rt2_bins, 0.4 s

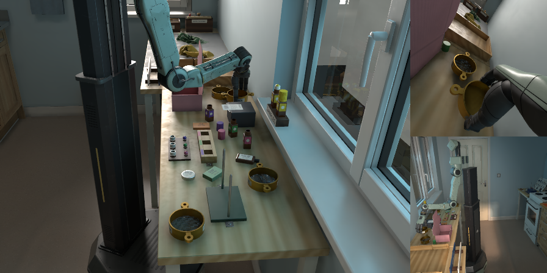R 280 471 64, 0 0 -100, -23 97 0, 99, tips 19 0 149, 27 119 150, 5 117 150, -16 114 146. Base. Camera 781 -1181 770, -33 81 -48, 92 38 2

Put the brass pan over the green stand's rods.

0 131 107 173 128 128 113 69 128 128 128 128 128 128 128 128 128 128 128 128 128 128 128
